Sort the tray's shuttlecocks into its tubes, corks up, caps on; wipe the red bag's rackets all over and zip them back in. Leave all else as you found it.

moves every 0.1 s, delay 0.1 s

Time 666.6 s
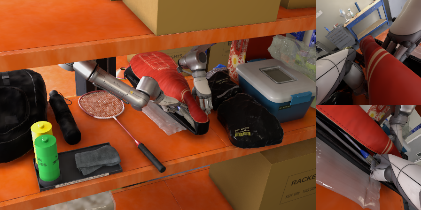C534 R527762614512599491586494550043t529595595i529652609m505656620r484647615e421681606 L558756629494600497462500592081t510499634i521402635m506401635r489407632e583696738

Rt498488500
Rt498487502
Rt497489508
Rt498493514i499496504m500493505r501492505
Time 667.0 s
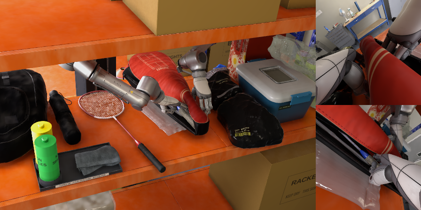C534 R527762614511599491586495550053t528585589i529652609m505656620r484646616e422681606 L558756629494600498462500592081t510499634i521403635m506401635r489407632e583696738

Rt500504508i498487512m501485510r503484511
Rt502512500m501486509r503483510
Rt502512499i498489509m500486508r504482509
Rt502512497i498487509m499488505r504481508
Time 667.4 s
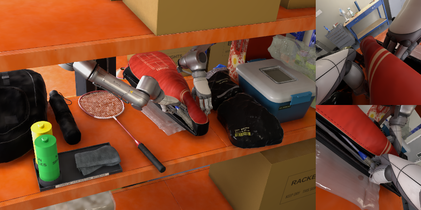C534 R527762614512599491586494551033t529590596i527639620m507639631r487632625e421681606 L558756629494600498462500592081t510499634i522403635m506401635r489407632e582696738

Rt501506498i498486509m498492503r503481507
Rt500498498i498485508
Rt499495498i498482508r501490502
Rt500496497i499482508m497500499r500496500
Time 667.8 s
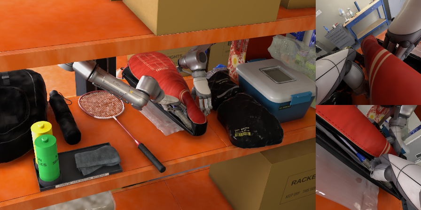C534 R527761614514599491586493551017t529593597i526627628m508626637r488620630e421682606 L558756629493600498462500593081t511499634i523402635m506401635r489407632e582696738

Ri500488505r499504497
Rt500500497i501495502m498504498r498513494
Ri502500500r497517492
Ri504506497r497518492
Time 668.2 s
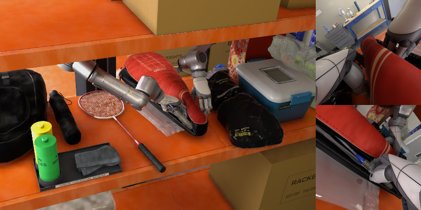C534 R527761614514599492586492551018t528589597i525624630m506623638r488621629e421682606 L558756629493600498462500593081t511499634i523402636m506401635r489407632e582696738

Ri504507496r499507497
Ri505507496r499500500
Ri504502498r500498501
Ri503500500r499499500
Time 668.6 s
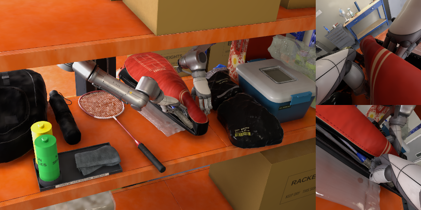C534 R527762614513599491586493550023t529590594i528632625m506626636r488626627e421682606 L558756629493600497462500593081t510499634i523402636m506401635r489407632e582696738

Ri502499500
Rm500502499r498502499
Rr497503499
Rt498494508i500495503m500495499r500492503
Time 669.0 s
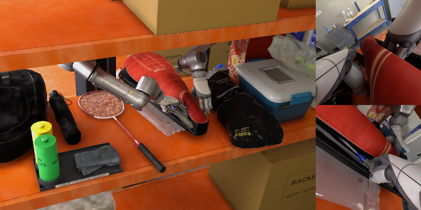C534 R527762614513599491586493550022t529590594i528631626m506626637r488625628e421682606 L558756629493600497462500593081t510499634i523402636m506401635r489407632e583696738

R503499503t488449539i496477510m501485499r501487504
R504498505
R504497505t490459526i497482507m500491499
R503497506499500502500t495478509i499493502
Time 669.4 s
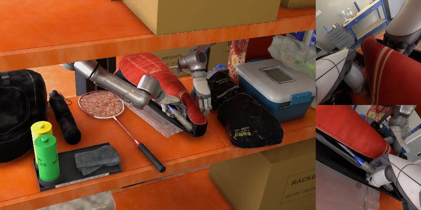C534 R528761615512599491586494550032t521561626i525611635m506606638r489610632e422681606 L557757629493600497462500593081t511499634i523402636m506401635r489407632e582696738

R503497507t496487505i500496501r500502499
R504496507499500501500t497489504i500497501m500504498
R504496507t497490504i500497501r500502499
R505496508t497492503i500496501m501504498r500502499
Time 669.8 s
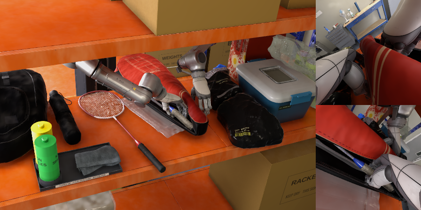C534 R529760616512599491587494548031t520558628i524606637m506602638r489608633e423679607 L557757629494600497462500593080t511499634i523402636m506401635r489407632e582696738

R505496508t497493502
R505497509499500500500t497494502i500496501m501504498r500501499
R505498509t497495502i500496501
R505498509t497496502i500495501m501504498r500501499
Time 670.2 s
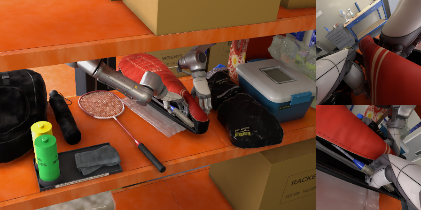C534 R531759618512599491588494547028t520558627i524604637m506601638r489605633e424677607 L558757629494600497462501592080t510499634i523403636m506401635r489407632e583696738

R505498509t498497501r500501499
R505499509499499501500t498498500i500494501m501504498r500501499
R505499509t498499500i500494501m501504498r500500499
R506498509499498501500t498499500m501504498r500500499
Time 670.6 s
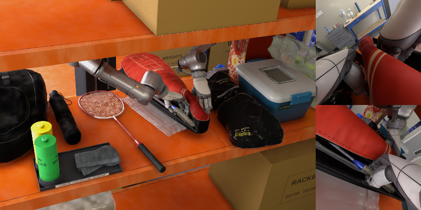C534 R532759620513599491589493546024t521560626i524601638m505598638r489603632e426677607 L558757629494600496462501592080t510499634i522404636m506401635r489407632e583696738

R506498510499498501500t498500500i500494500m501504498r500499500
R506498510t498501500i500493501m501504499r500502499
R505498510499498501500t498502499i500493500m502503498
R506498510t499504498i500493500r500502499
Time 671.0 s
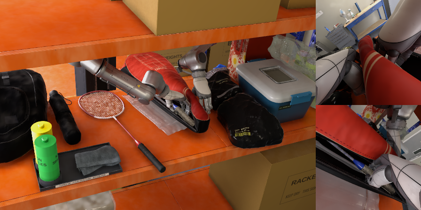C534 R533759621513599492589492545021t521560626i523598638m504596638r489599632e427677607 L558757629494600496462501592080t510499634i522405636m506401635r489407632e583696739

R506498511t499505497i500492500m502503498r500504499
R506498511498498501500t499507497i500492500m502502498r500503499
R506498510t499508496i500491500
Rt499509495i500490500m502501498
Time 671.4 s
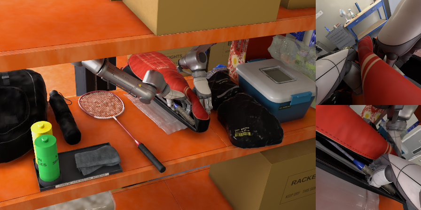C534 R535759623514599492590491543020t521560627i523596638m504596637r489599632e428676607 L558757629494600496462501592080t510500634i522406636m506401635r489407632e583696739

Rt500510495i500489500m502500499r500502500
Rt500511494i500488500m502499498r500501500
Rt500512493i500487500r500499500
Rt500514492i500486500m502498498r500497499
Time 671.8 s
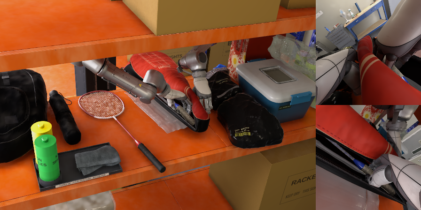C534 R535759623514599492590491543019t521561627i523596637m504595637r489598632e429676608 L558757629493600496462501592080t510500634i522406636m506401635r489407632e583696739

Rt500515491i500485499m502497498
Rt501516490i500484499r500500499
Rt501517490i500482499m503495498
Rt501518489i500481499m503494498r500498500
